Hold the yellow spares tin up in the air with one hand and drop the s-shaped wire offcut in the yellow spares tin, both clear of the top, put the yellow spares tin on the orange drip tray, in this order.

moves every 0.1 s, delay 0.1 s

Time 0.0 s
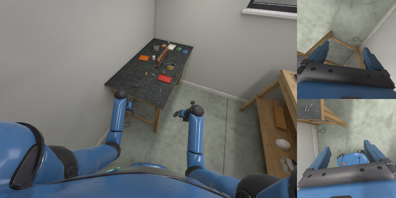C553 R563684343492594532596516478094e556654250 L457684353500600500401500513094e450651277

hold
B500499501
B501496503
B503493505
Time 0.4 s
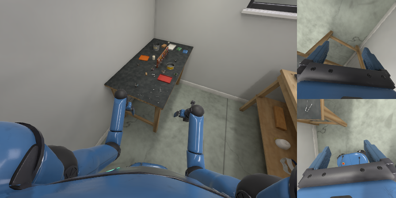C553 R563683343492594532596516478094e556654250 L457684353500600500401500513094e450651277

R501500500 B504489507
B505485510
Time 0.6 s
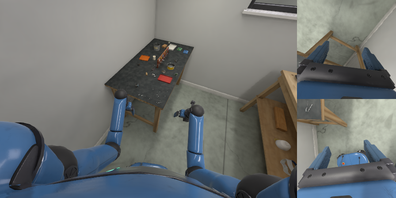C553 R564683343492594532596516478094e557654250 L458684353500600500401500513094e451651277

B506482513
B508479516
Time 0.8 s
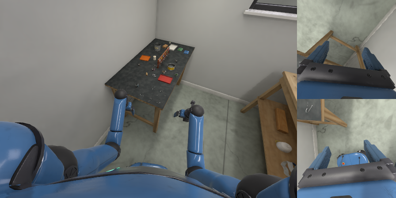C553 R563683343492594532596516478094e557654250 L458684353500600500401500513094e451651277

B509475518
B511472521
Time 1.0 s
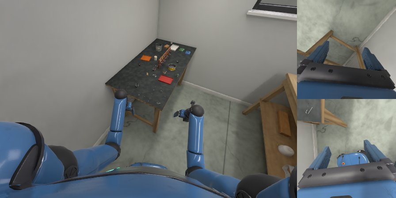C553 R563683343492594532596516478094e556654250 L457684353500600500401500513094e450651277

B512469523
B513465525
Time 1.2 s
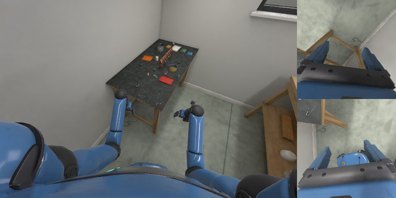C553 R563683343492594532596516478094e557654250 L457684353500600500401500513094e450651277

B514462527
B515459530
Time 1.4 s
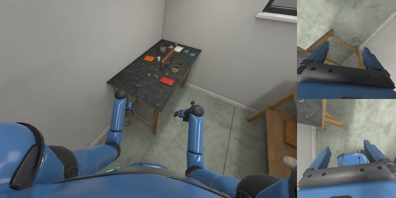C553 R563683343492594532596516478094e557654250 L458684353500600500401500513094e451651277

B516456532
B518454534
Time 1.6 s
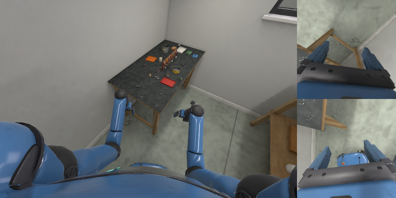C553 R563683343492594532596516478094e557654250 L457684353500600500401500513094e450651277

B519451536
B520449538
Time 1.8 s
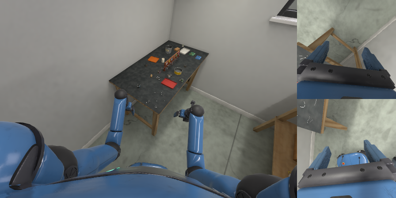C553 R563683344492594532596516478094e556654250 L457684353500600501401500513094e450651278

B521446539
B522444541
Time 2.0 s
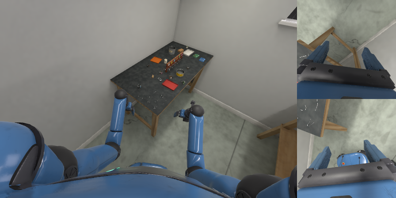C553 R563683343492594532596516478094e557654250 L457684353500600500401500513094e450651277

B522442543
B523440544
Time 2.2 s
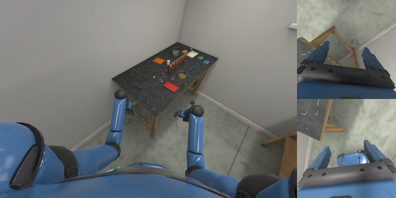C553 R563683343492594532596516478094e557654250 L457684353500600500401500513094e450651277

B524438545
B525437546
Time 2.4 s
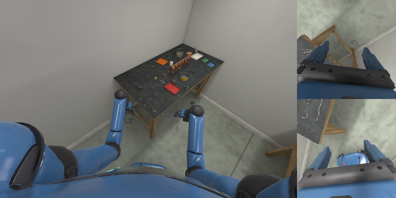C553 R563683343492594532596516478094e556654250 L457684353500600500401500513094e450651277

B525435547
B526434549
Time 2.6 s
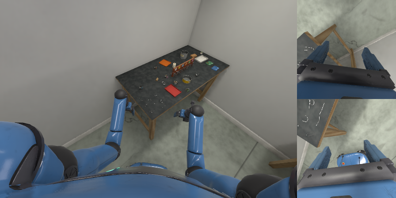C553 R563683344492594532596516478094e556654250 L457684353500600501401500513094e450651278

B527433550
B527432550
